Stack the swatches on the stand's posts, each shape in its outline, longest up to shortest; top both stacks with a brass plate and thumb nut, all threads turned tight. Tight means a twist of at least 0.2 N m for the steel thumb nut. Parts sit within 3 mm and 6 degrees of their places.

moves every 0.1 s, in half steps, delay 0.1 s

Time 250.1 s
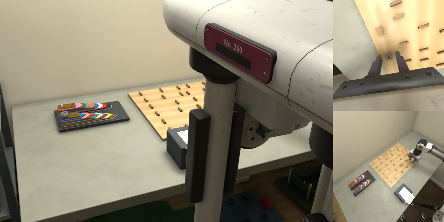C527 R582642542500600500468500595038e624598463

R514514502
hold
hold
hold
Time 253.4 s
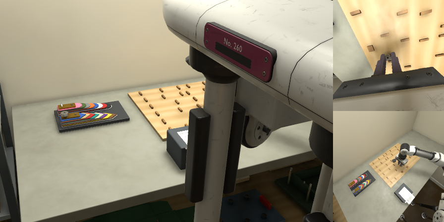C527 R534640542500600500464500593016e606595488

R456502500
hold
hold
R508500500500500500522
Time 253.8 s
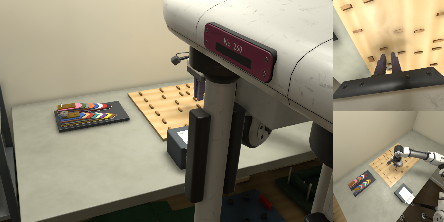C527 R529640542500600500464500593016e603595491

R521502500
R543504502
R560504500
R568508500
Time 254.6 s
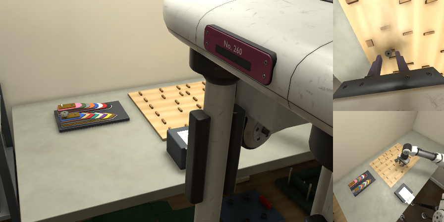C527 R547642542500600500464500593038e613597481

hold
hold
hold
R502514501
R502530501
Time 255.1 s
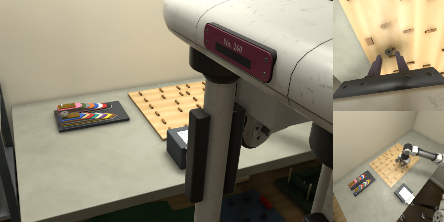C527 R548644542500600500464500593038e613598481

R500538500
R499536502
R500528500
R500516500
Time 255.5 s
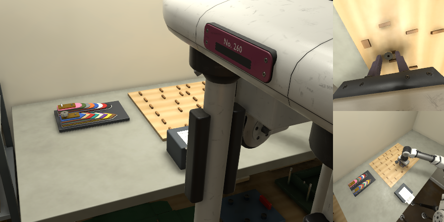C527 R548651542500600500464500593038e613602480

R500508500
hold
R500500500
R500498500499500502478
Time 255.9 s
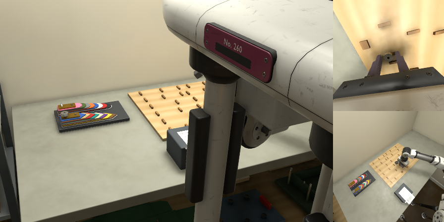C527 R548652542500600500464500593038e613602480

hold
R500500500500500500500
hold
hold
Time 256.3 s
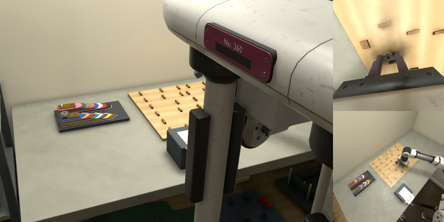C527 R548652542500600500464500593025e613602480

hold
R500498500
R500488500
R500472500
R490454499e496470507
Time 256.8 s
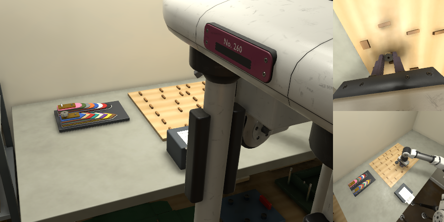C527 R548650542500600500464500593025e613601480

R475442499
R444454499
R417476500
R397494498e442488559
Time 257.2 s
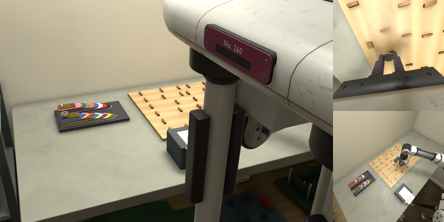C527 R540640542500600500464500593025e608596487

R391498496e433488560
R387500495e430488557
R387502495
R386498499
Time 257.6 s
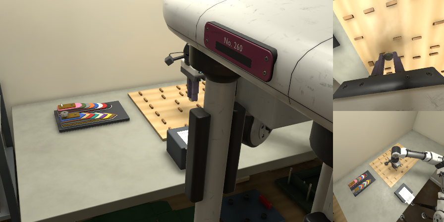C527 R517640541500600500464500593025e593594499

R387500497
R387500497e413492544
R387500497e406488540
R387500497e405492534
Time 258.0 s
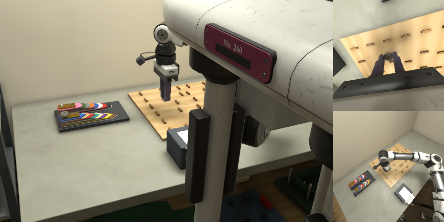C527 R494640541500600499464501593025e574592509

R387502495e398498530
R387498497e398494523
R387498497e393494518
R388500498502500501500e395494510
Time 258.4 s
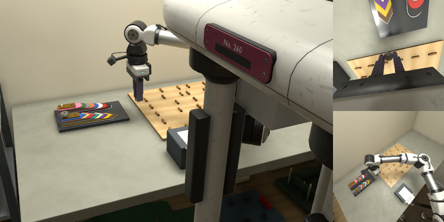C527 R470640540500600499464501593025e553592514

R388502498
R387500497
R385500497
R387500497e383496482
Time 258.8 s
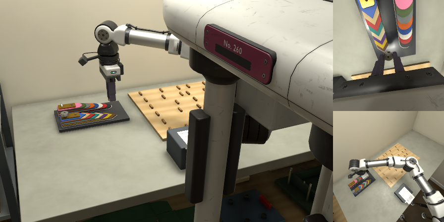C527 R446640539500600499464501593025e529592513

R388500500e383490471
R390500500
R392500499
R407502499
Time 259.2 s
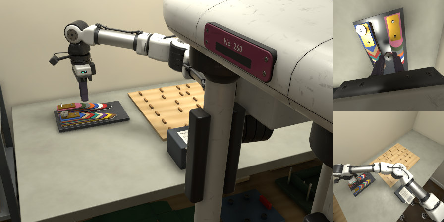C527 R423640539500600499464501593025e503591505

R425504500
R452506501
R473508501502500501500
R489506503
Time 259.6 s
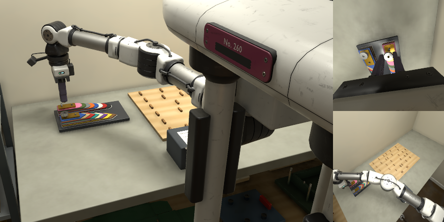C527 R409641538500600499464500593025e488591496

hold
hold
hold
R498500499
R494500500
